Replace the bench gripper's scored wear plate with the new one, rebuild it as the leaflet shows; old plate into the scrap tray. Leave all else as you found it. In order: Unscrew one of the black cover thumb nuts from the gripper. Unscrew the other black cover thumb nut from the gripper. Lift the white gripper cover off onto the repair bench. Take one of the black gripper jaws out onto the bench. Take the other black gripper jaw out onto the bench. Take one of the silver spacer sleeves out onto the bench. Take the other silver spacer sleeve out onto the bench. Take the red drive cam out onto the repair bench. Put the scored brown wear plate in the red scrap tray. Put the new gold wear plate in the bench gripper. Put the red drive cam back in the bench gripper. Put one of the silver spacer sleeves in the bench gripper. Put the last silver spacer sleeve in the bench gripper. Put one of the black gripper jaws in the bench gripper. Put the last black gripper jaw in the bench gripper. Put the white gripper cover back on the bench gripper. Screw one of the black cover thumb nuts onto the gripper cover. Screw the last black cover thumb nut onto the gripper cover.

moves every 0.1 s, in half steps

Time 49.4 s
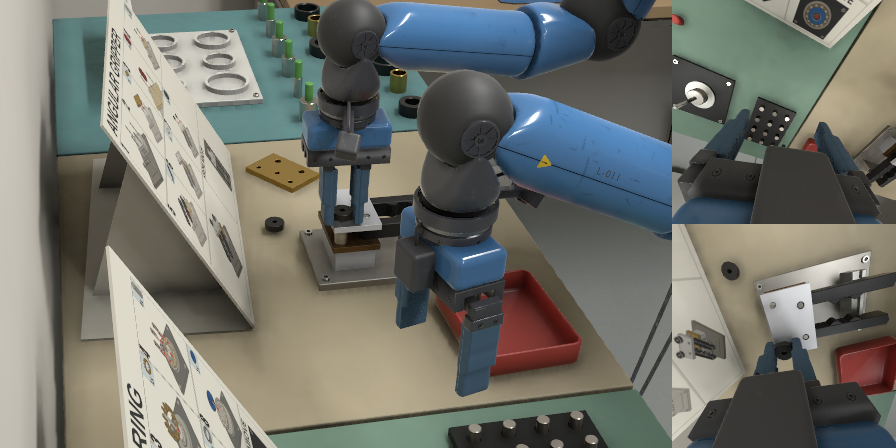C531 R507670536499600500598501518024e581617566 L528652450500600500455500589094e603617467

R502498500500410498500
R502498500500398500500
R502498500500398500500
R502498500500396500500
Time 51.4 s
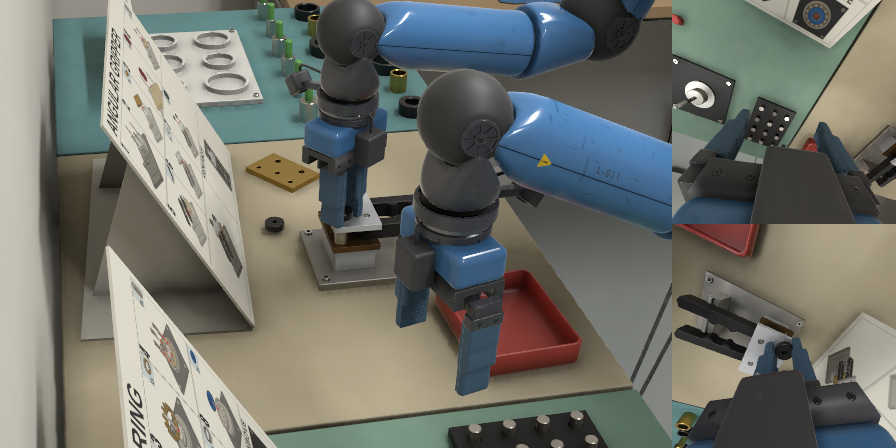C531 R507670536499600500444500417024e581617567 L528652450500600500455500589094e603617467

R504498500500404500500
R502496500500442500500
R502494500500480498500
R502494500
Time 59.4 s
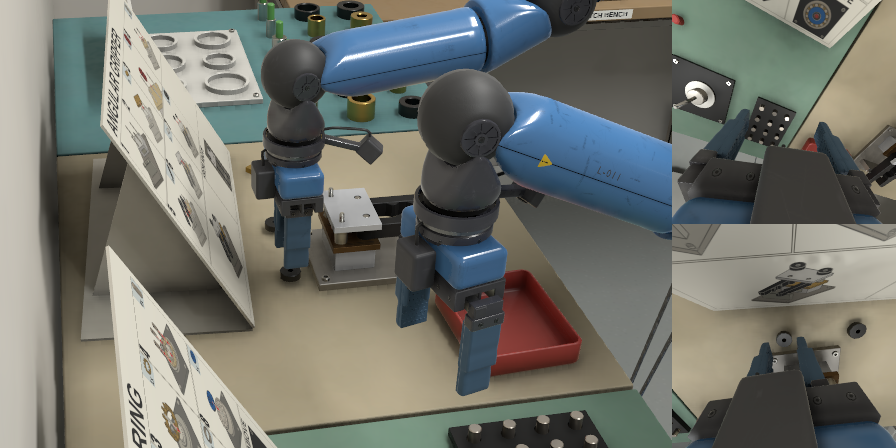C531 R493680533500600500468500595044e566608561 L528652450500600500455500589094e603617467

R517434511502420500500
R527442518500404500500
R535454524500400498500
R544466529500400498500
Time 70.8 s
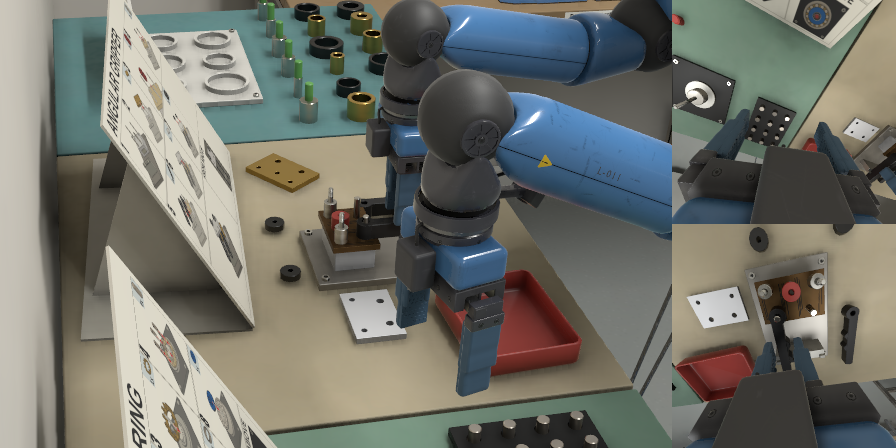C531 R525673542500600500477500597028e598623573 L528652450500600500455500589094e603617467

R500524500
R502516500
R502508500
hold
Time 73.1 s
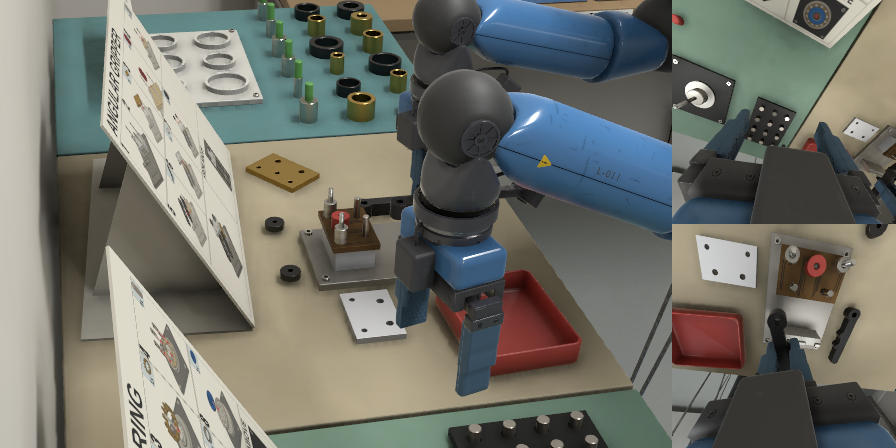C531 R534669544500600500447500585019e606624576 L528652450500600500455500589094e603617467

R563532514500396500500
R559536514502394500500
R557544513500394500500
R553550511500400500500
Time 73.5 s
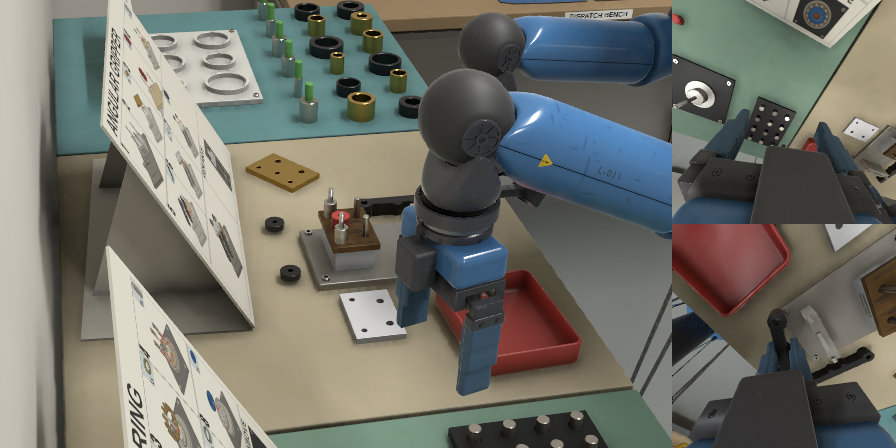C531 R549679548500600500401500510019e619624582 L528652450500600500455500589094e603617467

R540550508500424500500
R524546505500450500500
R512534503500476500500
R502520500
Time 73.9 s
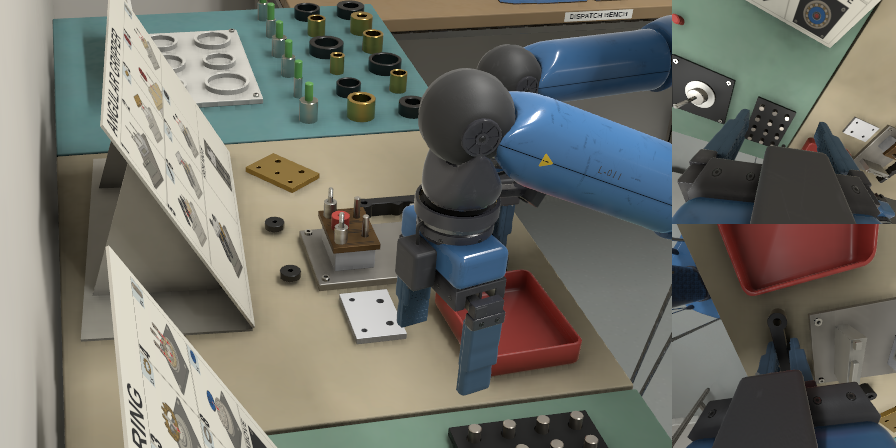C531 R554687549500600500402500478019e624624585 L528652450500600500455500589094e603617467

R500510500
R500506500500500500515
R500502500500500500509
hold
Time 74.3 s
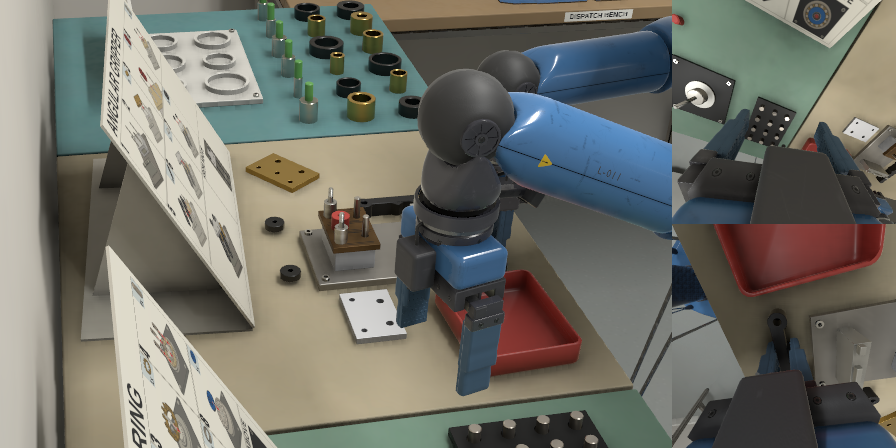C531 R553689549500600500402500478019e624624585 L528652450500600500455500589094e603617467

hold
hold
R500500500
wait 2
R500492500
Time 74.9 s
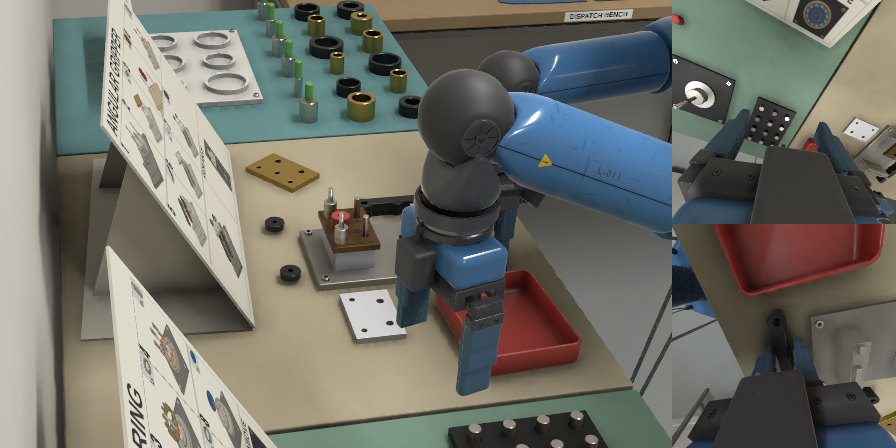C531 R553689549500600500402500478028e624624585 L528652450500600500455500589094e603617467

R500484500
R500476500
R498468500500500500496
R482458501
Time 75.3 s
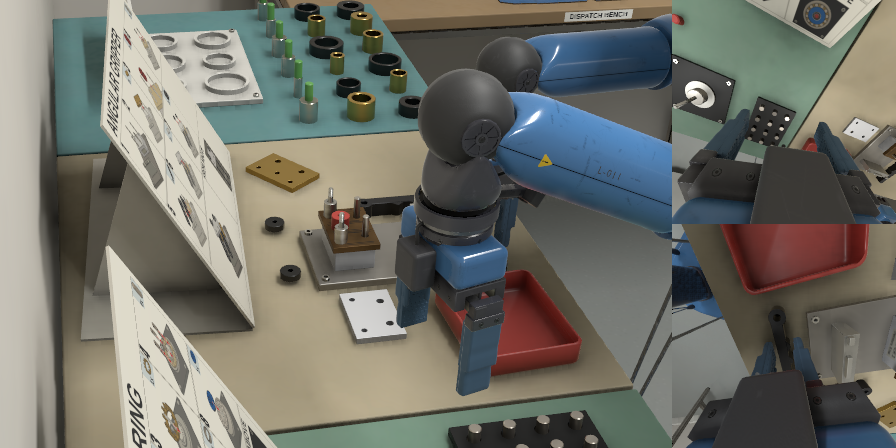C531 R553685549500600500402500478028e624624585 L528652450500600500455500589094e603617467

R462452502
R438448502
R422446505
R414448505
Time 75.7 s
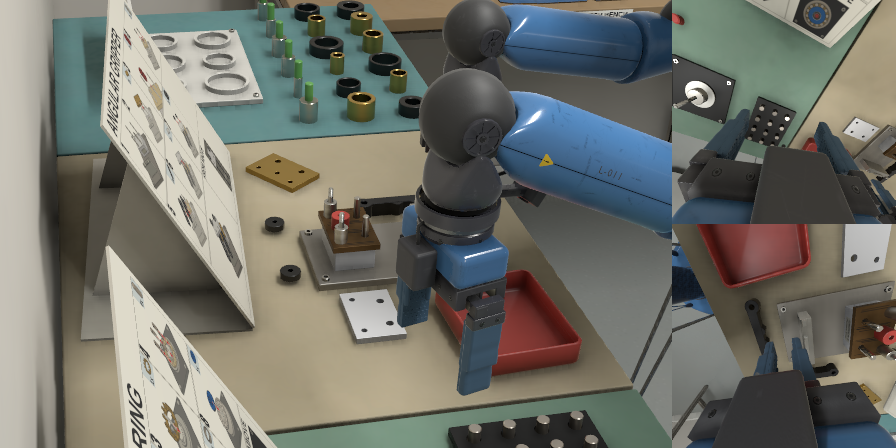C531 R540672549500600500402500478024e614624580 L528652450500600500455500589094e603617467

R412454505
R410460505
R408466504
R406480504
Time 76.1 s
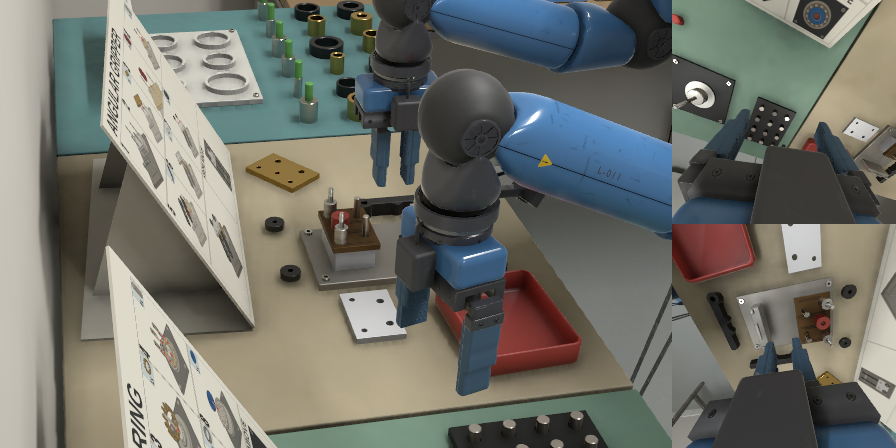C531 R520664550500600500402500478024e594622574 L528652450500600500455500589094e603617467

R410498505
R432526504
R458548501
R484554501
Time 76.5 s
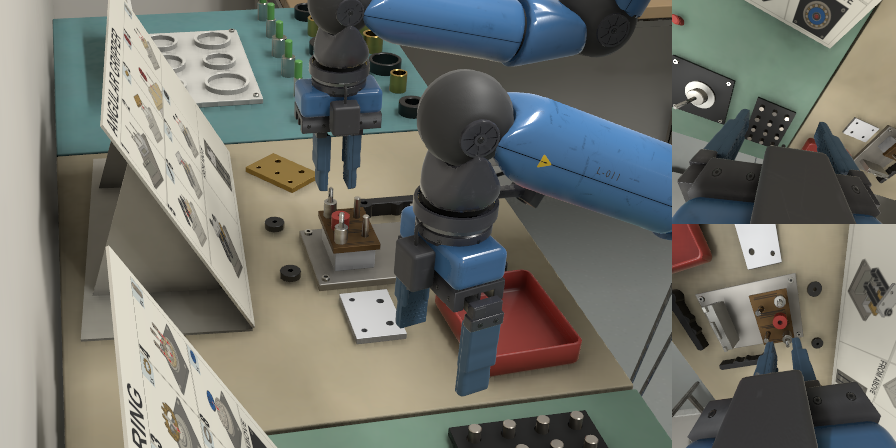C531 R504668551501600500402501478024e581617571 L528652450500600500455500589094e603617467

R498548500
R502534500
R502520500
R502510500
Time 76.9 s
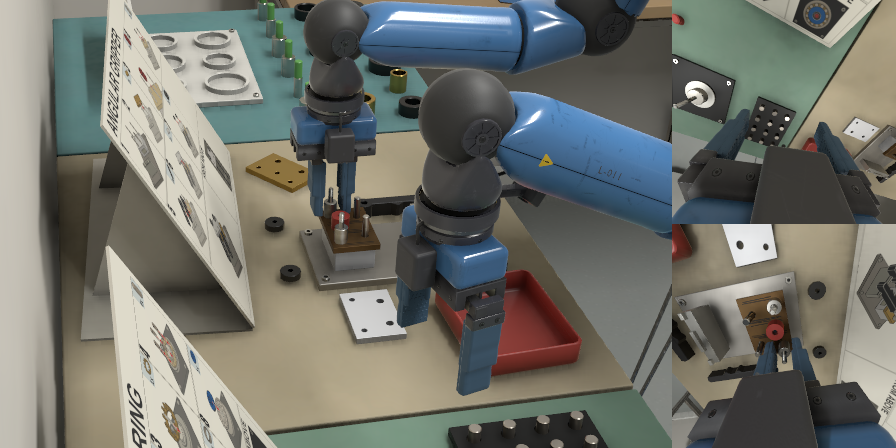C531 R504676551500600500402500478024e581617571 L528652450500600500455500589094e603617467

hold
R500500500
R500500500500500500476
hold
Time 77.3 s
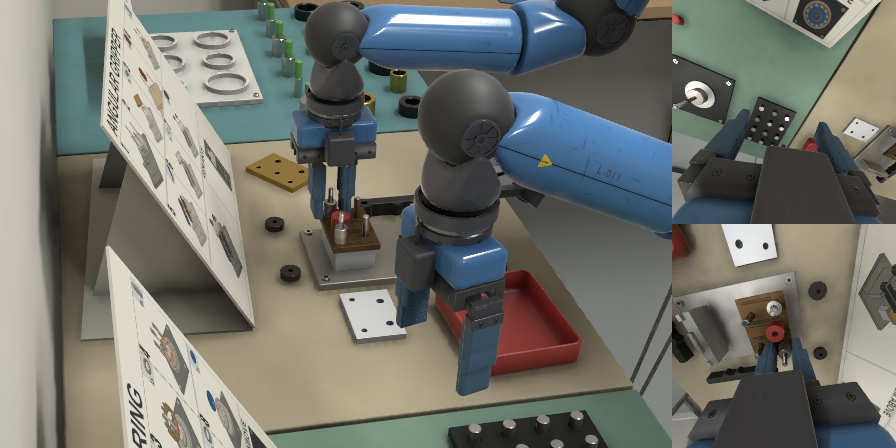C531 R504677551500600500402500478024e581617571 L528652450500600500455500589094e603617467

R500498500
hold
hold
hold
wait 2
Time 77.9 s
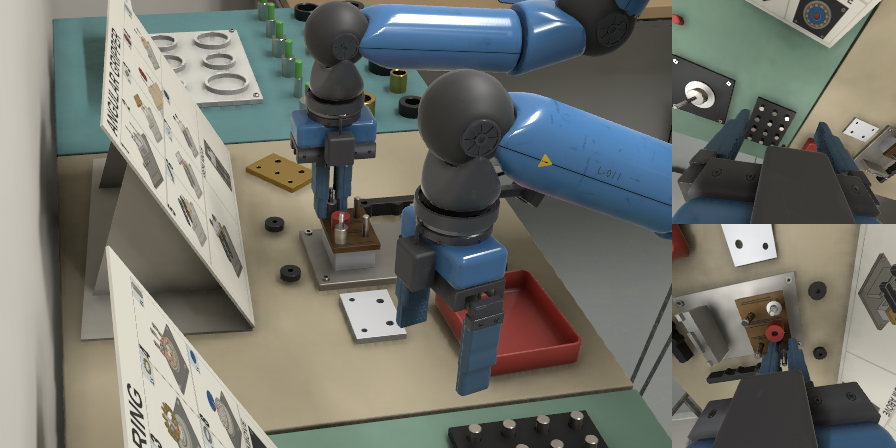C531 R504677551500600500402500478015e581617571 L528652450500600500455500589094e603617467

R500494500
R500486500
R500476500
R502468500
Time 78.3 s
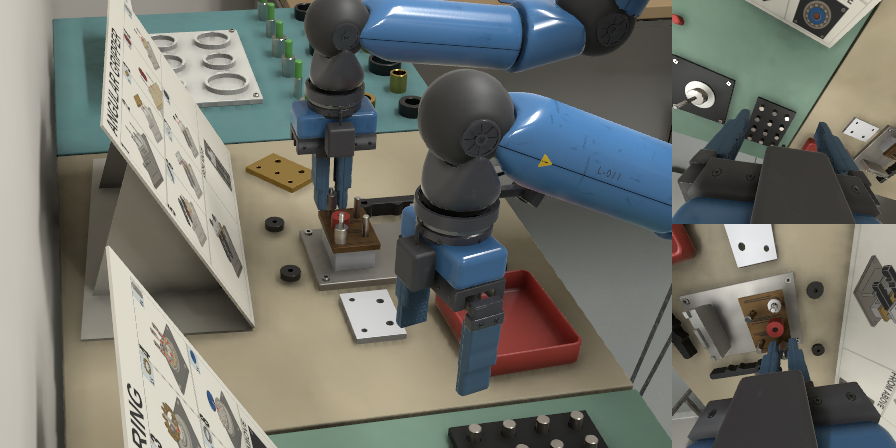C531 R504673551500600500402500478015e581617571 L528652450500600500455500589094e603617467

R502458500
R500454504
R497472518
R492500538
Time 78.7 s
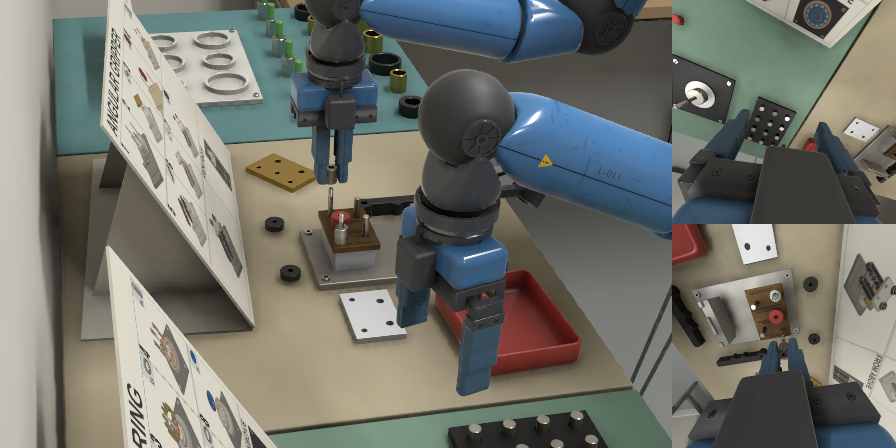C531 R504666553500600500402500478015e581617572 L528652450500600500455500589094e603617467

R489534557
R486564569
R486576563
R489574545
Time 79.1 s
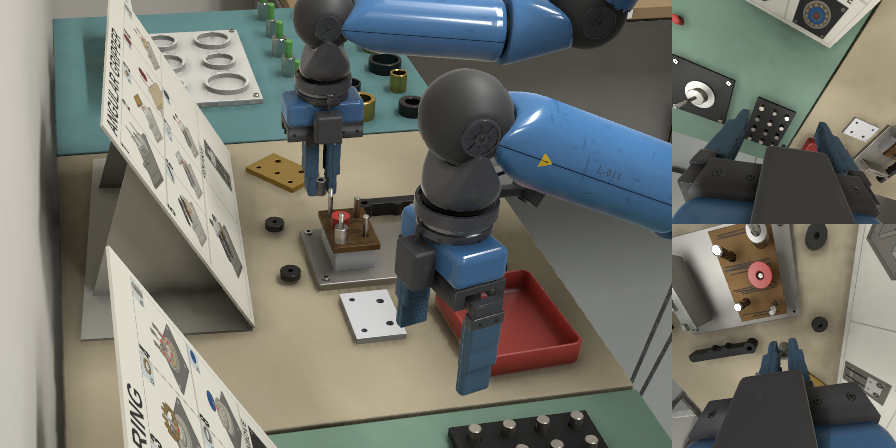C531 R501678566501600500402501478015e580617576 L528652450500600500455500589094e603617467

R497560524
R500542506
R500526500
R502514498500498502515
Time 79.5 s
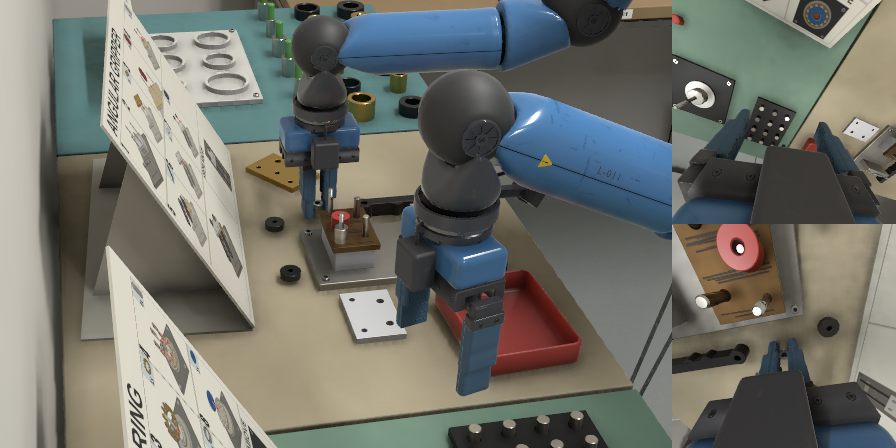C531 R500688569500600500402500478015e578617577 L528652450500600500455500589094e603617467

R502506500500498500509
R500500500500500500500
R500500500
hold
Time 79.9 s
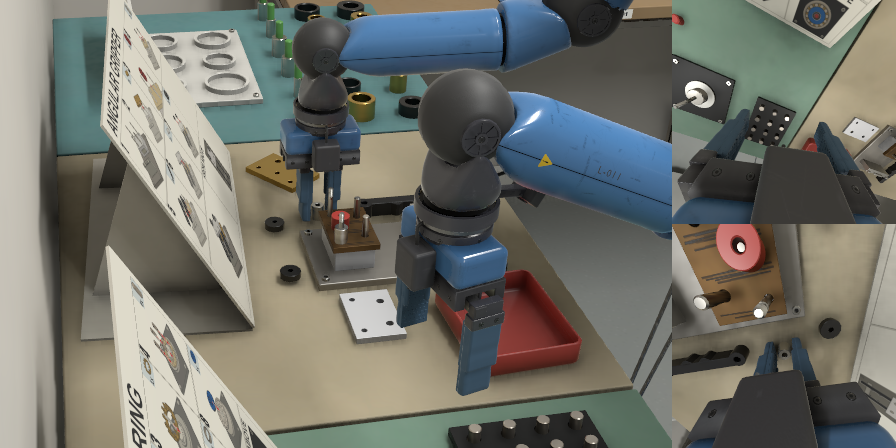C531 R500689569500600500403500478024e579617577 L528652450500600500455500589094e603617467

hold
hold
hold
R500492500
R500484500
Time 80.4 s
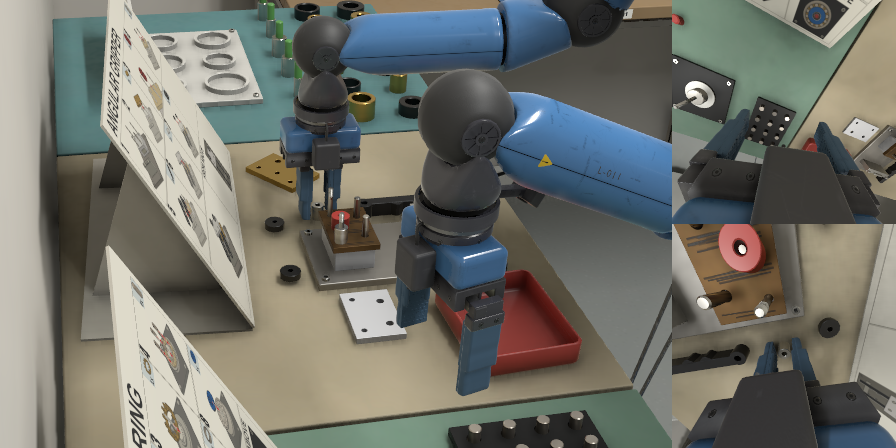C531 R500688569500600500403500478024e579617577 L528652450500600500455500589094e603617467

R500474500
R502466498
R505454484
R508442464
